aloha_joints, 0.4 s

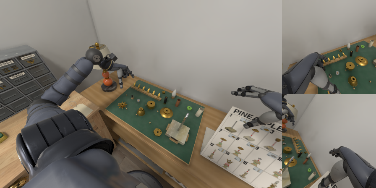R joints 72 60 -60 129 62 -46 31, 503 -93 326, 36 35 -87, 61 61 50, 96, tips 15 -12 123, 21 106 124, 4 106 125, -13 107 122, -28 104 102. L joints -16 64 39 117 82 -76 27, 437 419 236, 5 -39 -92, -99 -12 0, 72, tips 15 12 123, 15 -105 124, 6 -43 75, -10 -40 66, -22 -39 60. Torso joints 658. Base. Camera 113 51 612, 55 44 -71, 63 -78 0
[-0.282, 1.122, 0.672, 2.037, 1.426, -1.329, 0.464, 0.75, 0.015, 0.012, 0.123, 0.015, -0.105, 0.124, 0.006, -0.043, 0.075, -0.010, -0.040, 0.066, -0.022, -0.039, 0.060, 1.252, 1.040, -1.041, 2.249, 1.086, -0.796, 0.536, 1.00, 0.015, -0.012, 0.123, 0.021, 0.106, 0.124, 0.004, 0.106, 0.125, -0.013, 0.107, 0.122, -0.028, 0.104, 0.102, 0.658, 0.000, 0.000, 0.000]

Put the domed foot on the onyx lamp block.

[-0.052, 1.076, 0.287, 1.989, 1.322, -1.188, 0.555, 0.75, 0.015, 0.012, 0.123, 0.015, -0.106, 0.124, 0.006, -0.044, 0.075, -0.010, -0.040, 0.066, -0.022, -0.039, 0.060, 1.250, 1.041, -1.042, 2.249, 1.084, -0.793, 0.535, 1.00, 0.015, -0.012, 0.123, 0.021, 0.106, 0.124, 0.004, 0.106, 0.125, -0.013, 0.107, 0.122, -0.028, 0.104, 0.102, 0.660, 0.000, 0.000, -0.001]
